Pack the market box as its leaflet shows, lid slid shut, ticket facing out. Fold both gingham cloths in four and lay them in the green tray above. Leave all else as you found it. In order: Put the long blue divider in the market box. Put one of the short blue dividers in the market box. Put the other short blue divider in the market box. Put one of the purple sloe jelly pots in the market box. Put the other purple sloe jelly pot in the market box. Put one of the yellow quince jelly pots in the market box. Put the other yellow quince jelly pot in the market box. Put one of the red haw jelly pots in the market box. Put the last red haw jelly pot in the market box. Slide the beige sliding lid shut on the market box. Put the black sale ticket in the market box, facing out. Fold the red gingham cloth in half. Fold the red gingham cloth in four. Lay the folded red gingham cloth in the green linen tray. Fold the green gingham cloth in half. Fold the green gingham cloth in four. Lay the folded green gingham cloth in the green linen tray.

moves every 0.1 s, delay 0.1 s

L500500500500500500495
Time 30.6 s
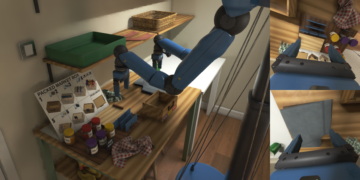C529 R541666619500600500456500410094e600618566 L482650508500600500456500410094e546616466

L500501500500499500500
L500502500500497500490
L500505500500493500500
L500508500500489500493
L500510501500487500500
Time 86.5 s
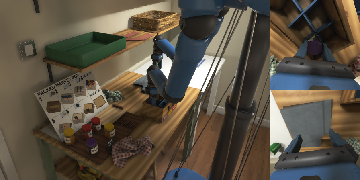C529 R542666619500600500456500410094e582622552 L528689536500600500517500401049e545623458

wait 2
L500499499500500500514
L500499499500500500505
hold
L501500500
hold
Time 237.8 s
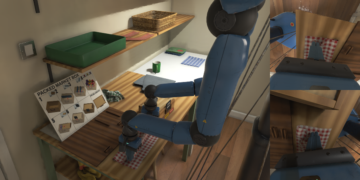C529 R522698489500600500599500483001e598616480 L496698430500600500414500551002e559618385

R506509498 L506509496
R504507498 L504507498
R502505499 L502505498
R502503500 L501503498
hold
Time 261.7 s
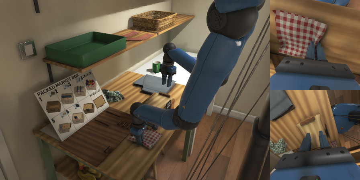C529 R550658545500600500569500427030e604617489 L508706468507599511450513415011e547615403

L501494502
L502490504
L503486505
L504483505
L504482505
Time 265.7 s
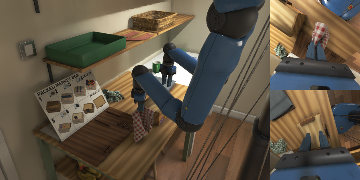C529 R550658545500600500569500427030e604617489 L509659480505597522480523405011e550616401

hold
hold
hold
hold
hold
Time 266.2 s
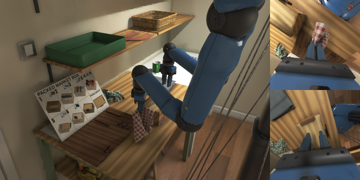C529 R550658545500600500569500427030e604617489 L509659480505597522480523405011e550616401

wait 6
R497500497498499501500 L499497498500498500500
R493501493497499502500 L497494496501495500500
R488503488496498504500 L495491493502492500500
R484504483494498506500 L493487491502489501500
R482504481493498507500 L491484489502487501500
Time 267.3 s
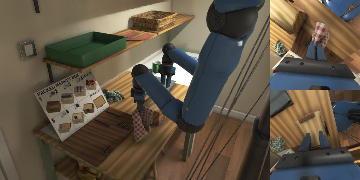C529 R547659542497600496570499429030e604617489 L508657478503597524487524404011e550616399

R480503480492497508500 L491484488503487500500
R480504479492497508500 L491484488503487500500
R480504480492497508500 L491483489503487500500
R480504480492497508500 L491483489503486501500
R480503479492497508500 L491484488502486501500
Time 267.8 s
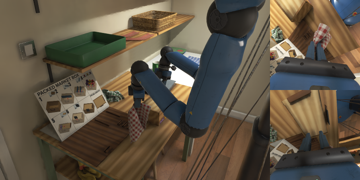C529 R536661531483597481574499433030e603617488 L503648472496595529511530405011e552617395

R479502478491497508500 L491484488502487500500
R480501476490497508500 L491484489503487500500
R479500475490497509500 L490484488503487501500
R479500474489497509500 L490484487503487501500
R479499474489496509500 L490484487503487501500
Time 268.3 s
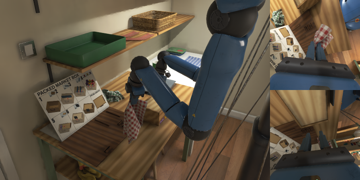C529 R524663518471588463578499437030e602616488 L498639465486594532535535413011e554617392

R480498473489496509500 L490484486502487502500
R480498474489497509500 L489484485502487502500
R481497475489497509500 L488485485502488502500
R482495476488497509500 L488485485502488502500
R483493478488498508500 L489484485502488503500
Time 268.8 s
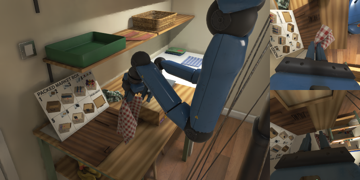C529 R513662503461572443582500443030e600616489 L492630457476592532554540426011e555618390

R484491479488498508500 L489484485502488503500
R485490479488497508500 L489485484502487502500
R486490480488498508500 L489485484503487502500
R486490480488498508500 L489485485503488503500
R486489482488498508500 L489486486502489502500
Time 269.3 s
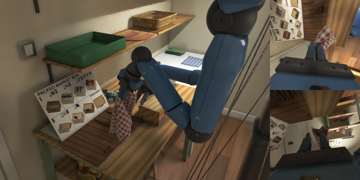C529 R504657491455551427585499447030e597615490 L486621448464589529568546443010e555618389

R487488485489499508500 L491487488501490502500
R488488487489499507500 L493491491501493502500
R489487489489500507500 L496495495501496501500
R489486491489500507500
R490486491489500506500
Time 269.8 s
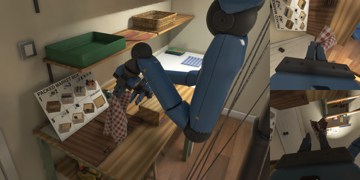C529 R497651483451527417586500449030e592614491 L481616442457587526574550456010e554617390

R490487492490500506500
R491488493491500506500
R494491495493500504500
R496494496495500503500
hold
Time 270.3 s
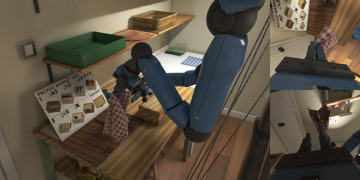C529 R492644478449506414586500449030e588613493 L481616442457586526575550456010e554617390

hold
hold
hold
hold
R500499500
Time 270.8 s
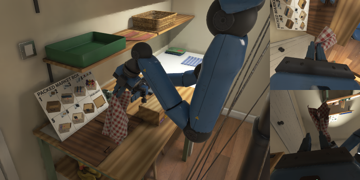C529 R492643478449503414586500449030e587612493 L481616442457586526574550456010e554617390

hold
hold
hold
hold
hold
